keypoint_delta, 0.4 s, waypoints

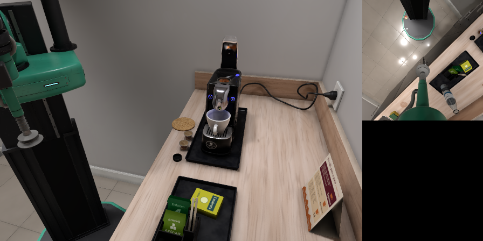R -301 281 371, 0 100 0, 86 0 51, 40. Camera 583, -2 55 84, 100 3 0

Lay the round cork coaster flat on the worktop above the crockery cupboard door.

R577550630518501483487500518
